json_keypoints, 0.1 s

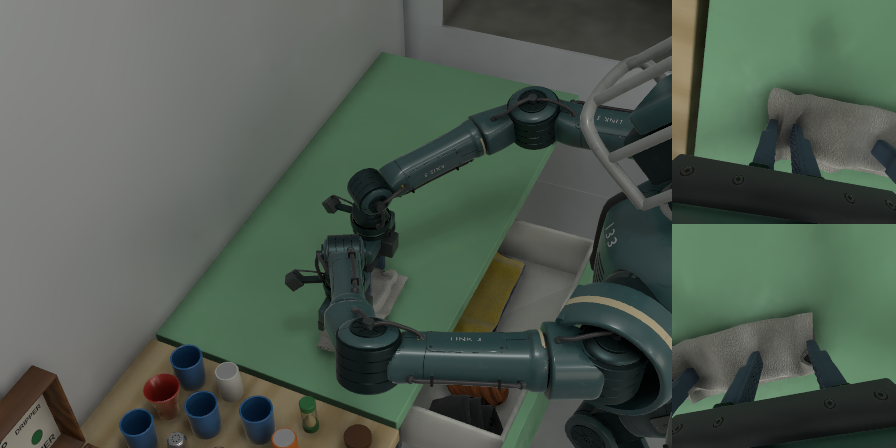R 550 35 816, 6 -1 -100, 16 -99 2, 55. L 519 175 804, 7 2 -100, 17 -99 -1, 17. Base. Camera -207 1096 2174, 45 -58 -68, -83 -55 -8
{"right": {"points": [543.6, 36.6, 936.0, 544.0, 72.1, 815.4, 556.4, -1.9, 817.1]}, "left": {"points": [511.0, 172.4, 923.7, 522.3, 156.4, 803.8, 516.2, 192.7, 804.1]}, "base": [0.0, 0.0, 0.000]}

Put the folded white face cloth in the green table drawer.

{"right": {"points": [544.6, 36.8, 936.0, 545.1, 72.3, 815.4, 557.4, -1.7, 817.0]}, "left": {"points": [511.0, 172.6, 919.7, 521.7, 158.5, 799.9, 516.3, 190.5, 800.1]}, "base": [0.1, -0.1, 0.000]}
